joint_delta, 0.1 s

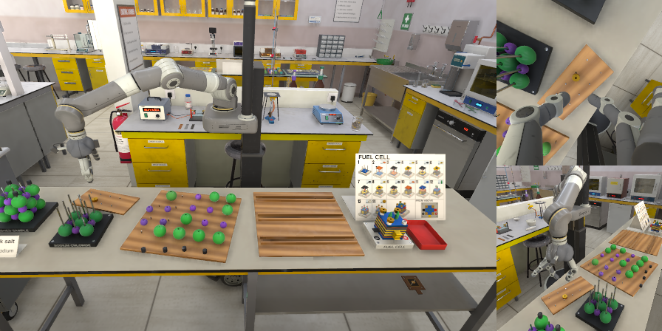R joints -58 66 -41 57 18 81 65, 619 458 144, 0 0 -100, 39 -92 0, 32, tips 0 -29 176, 30 125 157, 0 26 178, -30 124 157. Torso joints 873. Base. Camera -5 1481 775, -5 -87 -49, -100 4 3

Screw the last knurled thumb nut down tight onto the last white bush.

R515528529477497472435501t500500500i500500500m500500500r500500500 B500500500
